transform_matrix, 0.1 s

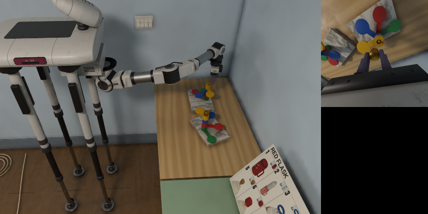R 880 138 193, -1 -1 -100, 25 97 -2, 29. Base. Camera 466 -1173 1124, 5 75 -65, 100 -6 0
matrix: -0.967 0.255 -0.013 0.880 0.255 0.967 -0.014 0.138 0.009 -0.017 -1.000 0.193; gripper: 0.029
base: 0.000 0.000 0.000

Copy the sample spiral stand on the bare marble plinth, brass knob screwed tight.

matrix: -0.967 0.256 -0.007 0.879 0.256 0.967 -0.015 0.138 0.003 -0.016 -1.000 0.194; gripper: 0.000
